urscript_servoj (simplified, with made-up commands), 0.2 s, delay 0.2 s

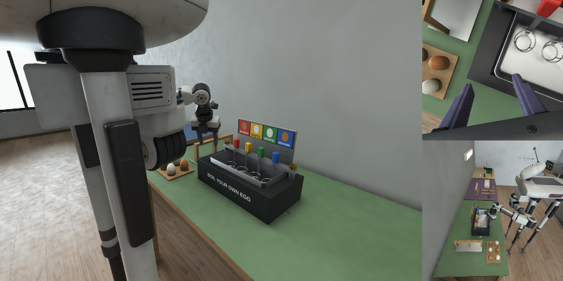R joints -103 97 76 140 92 86 -71, 559 193 984, 28 17 -95, 53 -85 1, 55. Torso joints 629. Base. Camera 46 -418 1275, 62 71 -33, 76 -66 -1
servoj([-1.7932, 1.7009, 1.3228, 2.4455, 1.6082, 1.5083, -1.2409])
rq_move(127)
set_torso([0.629])
set_base([0.000, 0.000, 0.0000])

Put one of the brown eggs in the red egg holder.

servoj([-1.9955, 1.6393, 1.4629, 2.3549, 1.7629, 1.4742, -1.2105])
